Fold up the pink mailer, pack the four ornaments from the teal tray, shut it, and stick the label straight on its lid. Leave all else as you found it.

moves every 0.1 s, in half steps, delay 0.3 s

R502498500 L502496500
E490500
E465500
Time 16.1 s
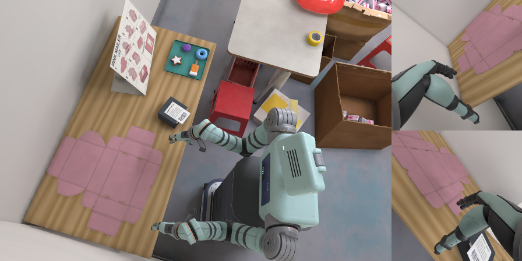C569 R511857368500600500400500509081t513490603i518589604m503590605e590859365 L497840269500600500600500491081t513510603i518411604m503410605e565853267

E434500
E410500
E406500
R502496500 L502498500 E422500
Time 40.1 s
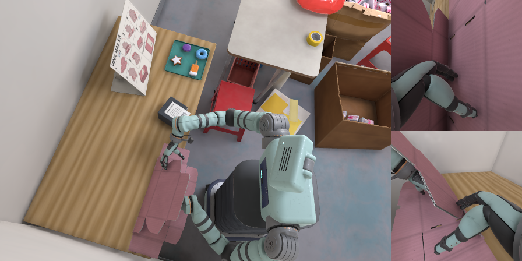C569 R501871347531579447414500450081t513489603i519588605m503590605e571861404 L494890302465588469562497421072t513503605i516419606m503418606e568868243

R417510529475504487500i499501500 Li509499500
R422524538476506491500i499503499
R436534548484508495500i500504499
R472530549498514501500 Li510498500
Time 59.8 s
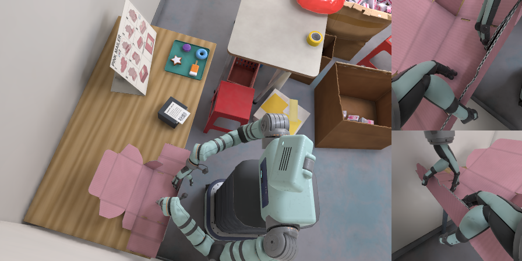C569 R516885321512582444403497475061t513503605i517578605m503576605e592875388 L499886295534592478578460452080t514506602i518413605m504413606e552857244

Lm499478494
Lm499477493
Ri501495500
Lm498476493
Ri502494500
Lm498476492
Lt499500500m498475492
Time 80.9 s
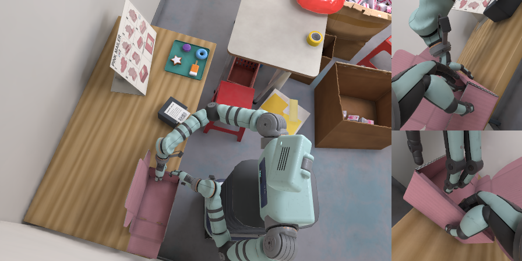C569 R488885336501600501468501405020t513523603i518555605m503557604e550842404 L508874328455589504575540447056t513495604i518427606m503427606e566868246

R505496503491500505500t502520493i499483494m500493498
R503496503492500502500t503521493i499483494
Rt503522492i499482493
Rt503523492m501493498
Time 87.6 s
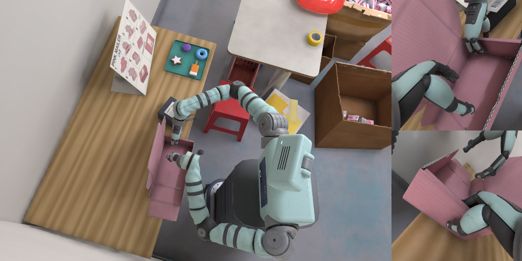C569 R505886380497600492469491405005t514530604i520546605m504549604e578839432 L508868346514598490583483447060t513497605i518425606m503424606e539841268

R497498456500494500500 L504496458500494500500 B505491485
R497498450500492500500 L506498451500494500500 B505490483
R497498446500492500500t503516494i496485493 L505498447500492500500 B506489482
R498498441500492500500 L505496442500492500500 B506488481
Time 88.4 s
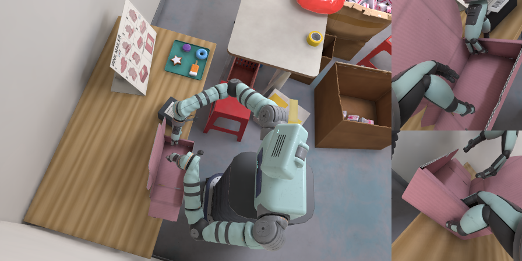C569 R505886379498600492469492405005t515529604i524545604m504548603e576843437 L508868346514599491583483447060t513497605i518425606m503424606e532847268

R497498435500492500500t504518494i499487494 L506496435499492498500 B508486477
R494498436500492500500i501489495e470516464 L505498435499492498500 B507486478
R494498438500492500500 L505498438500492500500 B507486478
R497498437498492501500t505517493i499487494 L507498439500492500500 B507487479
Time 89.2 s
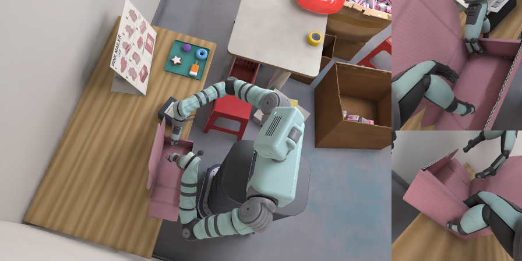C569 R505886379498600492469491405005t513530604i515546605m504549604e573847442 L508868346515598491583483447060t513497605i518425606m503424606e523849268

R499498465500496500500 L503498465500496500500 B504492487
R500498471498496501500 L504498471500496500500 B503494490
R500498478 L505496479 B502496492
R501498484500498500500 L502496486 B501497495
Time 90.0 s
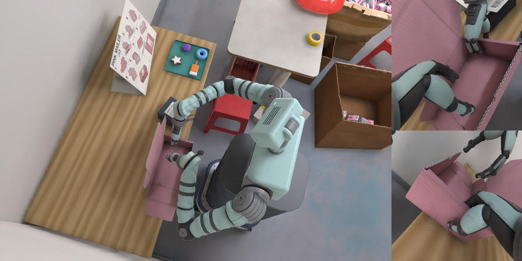C569 R505886379498600492469491405005t513530604i515547604m504548603e572848443 L508868346514599491583483446060t513497605i518425606m503424606e521849268

hold
L498508501497500495500
L497522502492500489500
L492532506489500481500
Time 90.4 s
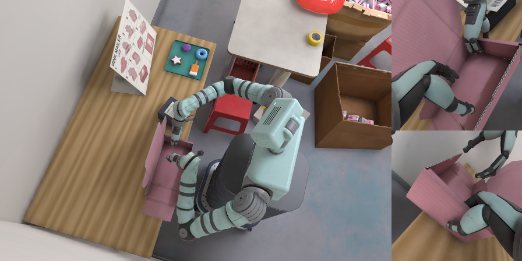C569 R505886379498600492469491405005t513530604i515547604m504548603e572848443 L508868345514599491583483446060t513497605i518425606m503424606e521849268

Rt504516494 L486538508488498479500
L475546506488498484500
L465548506491500487500
L468540503494500492500
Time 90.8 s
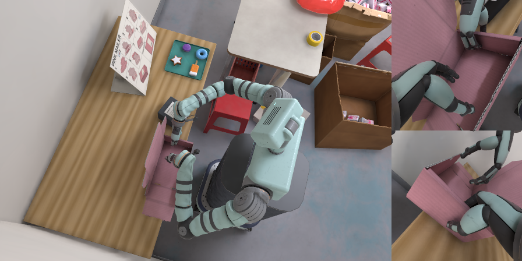C569 R505886379498600492469491405005t513530604i515547604m504548603e572848443 L506875346527595483580468449060t513497605i518425606m503424606e520849271

L477530502497500495500e509514516
L487522502
L496516501
L502514499
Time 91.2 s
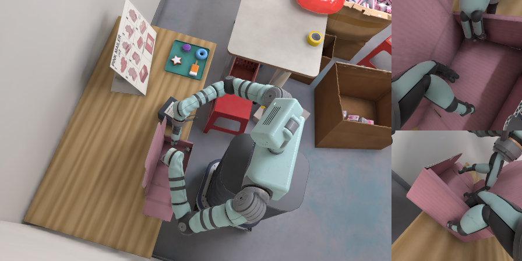C569 R505886379498600492469491405005t513530604i515547604m504548603e572848443 L499885347534591478577459451060t513497605i518425606m503424606e521851275

Rt503516494i501487494 L502512499
L503510498
Lm500499500
Li501497500
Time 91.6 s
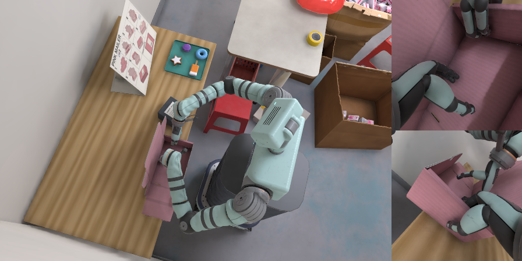C569 R505886379498600492469491405005t513530604i515547604m504548603e572848443 L498887347533592479577460451059t513497605i517426606m503425605e522852275

hold
R500496500502500499500t503512496i502489496m500496498 L505510497m500498500
R501496502509500499500t501504499i501497499m500499499 Li501496500
R501488502515502497500t500499500i499500500m500501500 L505512497i501495500
R500450503510508490500t500498500i499501500m500501500 L505514497m500497500
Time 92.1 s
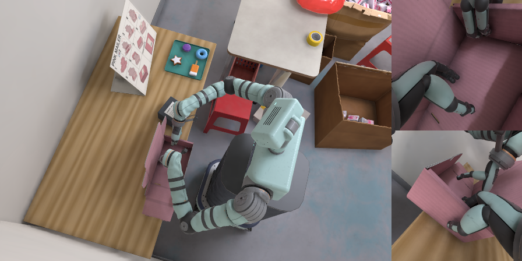C569 R505886379498600492469492405005t513530604i515547604m504548603e572848443 L498888347533592479578461450059t513497605i518427606m503426605e522853275

R498412504500516486500t500498500i499501500m500501500 L506516498i501494499
R503404510493520483500t500497500i500501499m500501499 L506518498i500493499
R505420521489524481500t500494500i500505499m500505500 Li500492499m500496500
R508460536486526480500t500488501i500512500m500511501 L508518497i501491500
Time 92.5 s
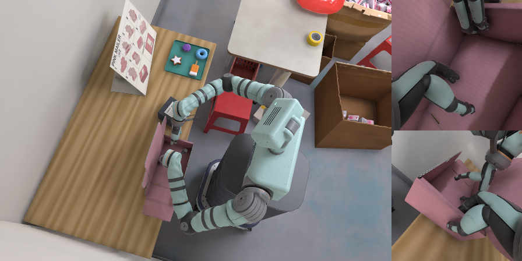C569 R505877379504600498463500407010t513529604i514550605m504552604e567841446 L498888348532592480578462450058t513497605i518428605m503426605e522853275

R510496549486528480500t500483501i501517501m500513502 Li501490500m501495501
R512504551486528480500t500485501i502515501m500513501 Li501489500m501494501
R512500548486528480500
R515496546486526480500i502504500 Li501488500m501494501
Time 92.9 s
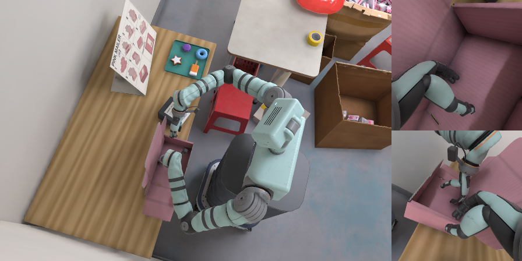C569 R507867386517598487445498416029t513519604i514560605m504561605e570836453 L498888348532593480578462450058t513497605i517428605m503426604e523853275

R515494546484526482500 Lm501493501
R504496544486528483500 Li502487499
R489498537484528484500 Li502486499
R475500530482528486500 Lm501493501
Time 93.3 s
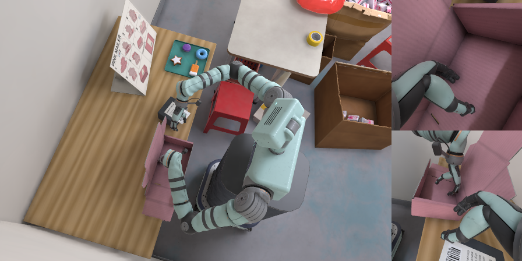C569 R511867396526592471429499430047t512509605i517569606m504569605e579835459 L498888348532593480578463450058t513497605i517428605m503426605e523853275

R466500524481528487500 Li502485499
R467504526480528489500m500501500 Li502485498
R469504529480528489500 L505520497i502484498
R460498523480528489500i501500500 Li503483497m500493500
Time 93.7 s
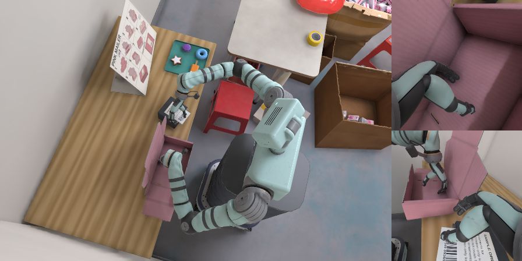C569 R506867403528584453415499447048t512509605i517569606m504569605e581836460 L498888348531593480578463450059t513497605i517427606m504425605e523853275

R443492513480526489500
R422484504480524492500 Li503482496
R407480493480524492500
R417476466481516494500
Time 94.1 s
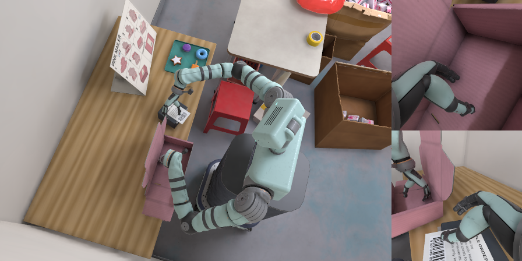C569 R497866407524573436406500465048t512509605i518569606m504570605e579838458 L498888348531593480578463450059t513497605i517427606m504424605e523853275

R441472441486508498500 Li503481497
R480472433490506500500 Lm499493501
R515478438493506500500 Li503480497
R547490462497510500500 Li503480496
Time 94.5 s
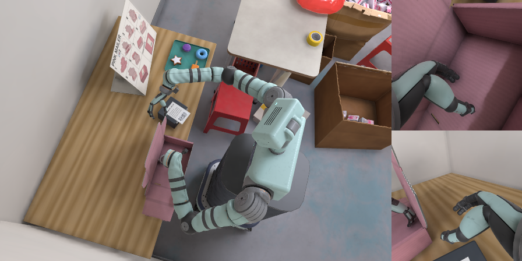C569 R480861400519562423403500477048t512509605i518569606m504570605e567837449 L498888348532593480578463450059t513497605i517427605m504425604e523853275

R567502487499514498500 Li503480496
R562504480499516498500 Li503479496m499493502
R545502460500516500500e540512518
R517498441498516501500t502496500
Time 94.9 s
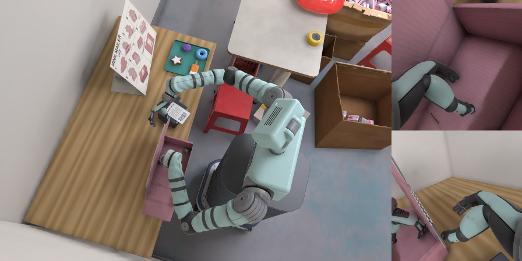C569 R488859392512559421401500485045t512512605i518569606m504570605e575839454 L498888347531593480578463450060t513497605i518426605m504424605e523853275

R492498434497514500500t503495500 Lm499493501
R480498441499508498500t504496500
R479500453 Li503486497
R486500473500502500500t504499500 Li502489498m500494500
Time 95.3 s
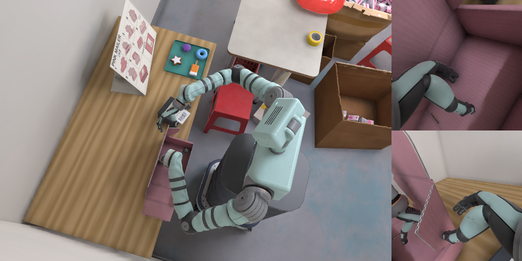C569 R494859381503559419400500497048t510509604i518569606m504570605e578842454 L498887348531593480578463450063t513497605i518420605m503424606e523853275

Rt504501500 Li502491498
Li501494499m500495499
Rt503502500 Li500497499m501497499
R496500498t502502500 Li500499500
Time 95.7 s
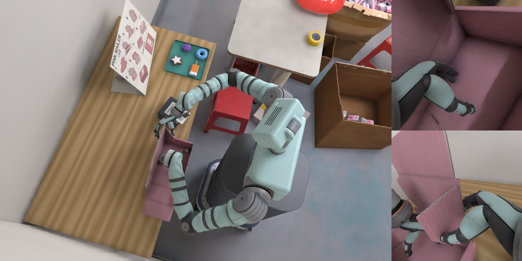C569 R491859375501559419400500498051t513506604i518569606m504570605e575843451 L498887348530593481579464450066t513497605i519415604m503422606e523853275

Rt502503500 Li500501500m501499499
Li499503501m501500500
Rt501503500 Li499504501
Li499506501m500501500
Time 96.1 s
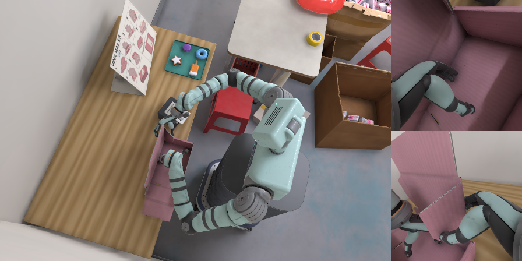C569 R491859375501559419400500498050t514507604i518569606m504570605e575843451 L498887348530593481579465450067t512497605i519415604m503421605e523853274

R499500496t499501500i500496500m500496500 Li499507501
R506500491i500495500m500495500 Li499508502m500501500
R508500487 Li499510502m500501499
R504500488m500495500 Li498511502
R500500490i500500499m500495500 Li498512502
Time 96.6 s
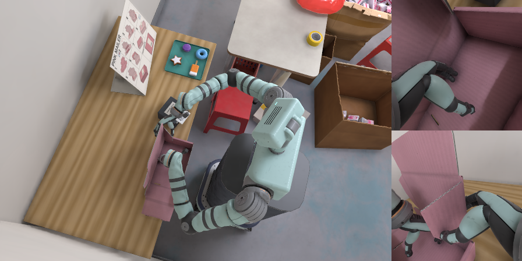C569 R491859375501559419400500498047t514508604i518568606m504568605e575843451 L497887348530593481579465449065t512497605i519417604m504423606e523853275

R499498491 Li498514502
R497498492t501504500i500497500m499500500 Li498515502
R495498493t501511500i500493500m500499500 Li499516502
R492498496500502500500t502517498i499490499m500497499 Li499517502
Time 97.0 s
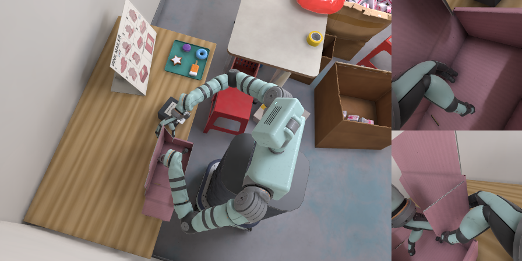C569 R492859373501559419400500498044t512508604i518566605m504563605e575844450 L497887349530594481579465450064t512497605i518417604m504425605e523853275

R493498497t501517498i499490498m500496499 Li499519501
R493498497t501516497i499488497m500493498 Li498520501m499497500
R493498500i500487497m500494499 Li498521501
R493498500i500488497m500494499
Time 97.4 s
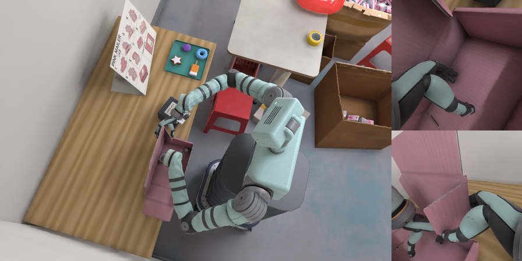C569 R491859373501559419400500499033t513516604i518561605m504561605e574844450 L497887349530594482579465449063t512497605i518418605m504426605e523853275

R493498500t500505499i500490498m500496500 L506516491494500492500i500505500m499497502
R494498502t499501501i500494500m500498501 Li501491500m499496503
R492498503t499499501i500498500m500500501 Li501487500
R491498501t499501500i500497500m500499500 Li501487500m499495504
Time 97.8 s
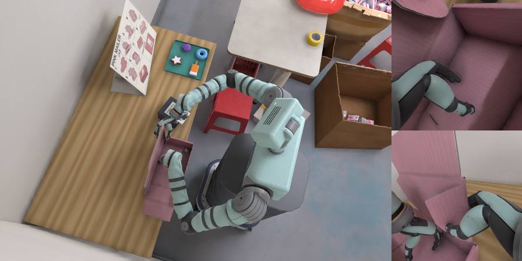C569 R489859373501559419400500499017t513525603i517554604m504554603e573843449 L498888348531593480578463450053t512497605i516438606m504426603e523853275

R493498500t499504499m500498500 L505514494i501486499m499494504
R493500500 Li501486499
R493500500 Li501485499m499494504
Ri500497499m500499500 Li501486499
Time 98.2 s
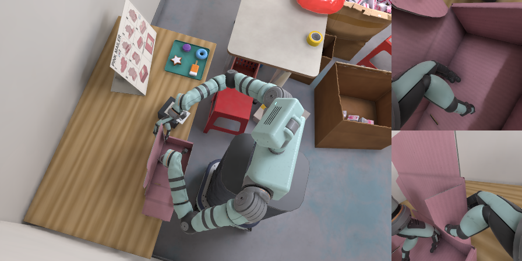C569 R487859374501559419400500499018t513523604i517552604m504553604e572843449 L498888348532593479578462450055t513497605i517434606m504426603e523853275

R497498500 Li501485499m499493504
Rt498505499m500499500 Li501485498m499493503
hold
Li500486498m499492502
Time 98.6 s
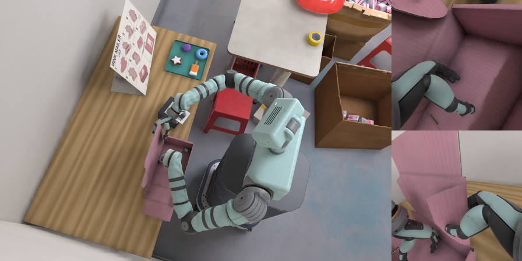C569 R487859374500559419400500499016t513523604i517552604m504551604e572842449 L498888348532593480578462450057t513497605i518429605m504426605e522853275

Ri500496499 Li500486498
Rm500499500
R496500501 Lm499491502
R496502501
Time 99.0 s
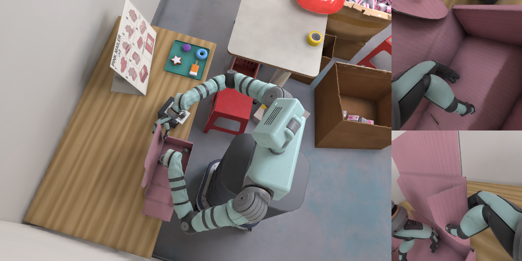C569 R487859374500559419400500499014t512524604i517552604m504551604e572842449 L498888348531593480578463450059t513497605i518426605m503426606e523853275

Li500486497m499491501
R497500500t499505499i500497500 Li500486497
hold
Li500486498
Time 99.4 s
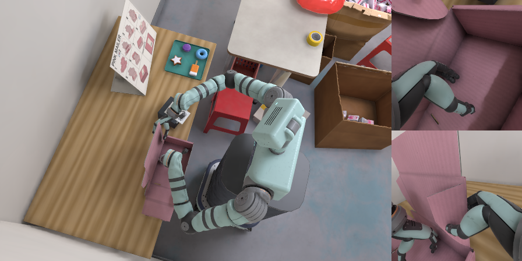C569 R486860374500559419400500499013t512525604i518551604m504550604e571843448 L498888348531593480578463450059t513497605i518425605m503425606e523853275

Ri500496499m500499500 Lm499491501
hold
hold
Rm500499500 Lm500491501e519522513
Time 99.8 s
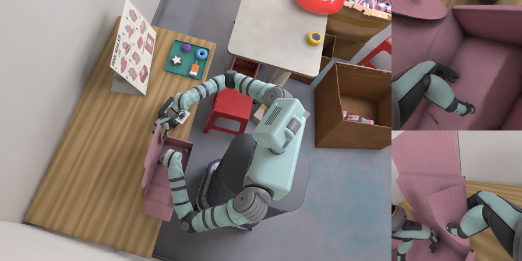C569 R486859374500559419400500499012t512526604i518550605m504550604e571842448 L498888348531593480578463450060t513497605i518424605m503425605e523853275

Le544548530
Rt499505499 Lm500490501e560560546
Le565556554
Ri500496499 Li500487498e568550562
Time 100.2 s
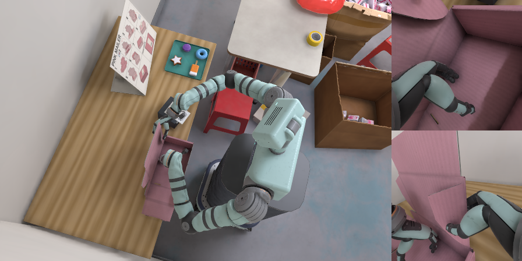C569 R486860374500559419400500499011t512526604i518550605m504548604e571843448 L498888348532593480578463449060t513497605i518424605m503425605e527858278

Le564538562
Rm500499500
Le516508516
Rt500504499i499495499
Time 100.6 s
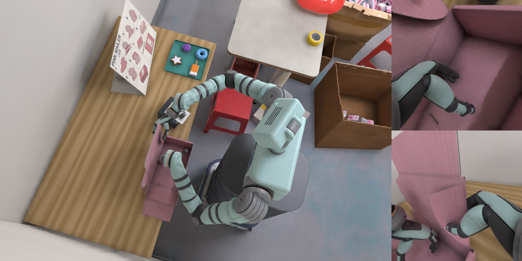C569 R486860374500559419400500499010t512527604i518549605m504548604e571843448 L498887348532593480578463450061t513497605i518424605m503425605e540868290

hold
hold
Rt500505499m500499500
R501500502t500502500i500498500 Li500488499
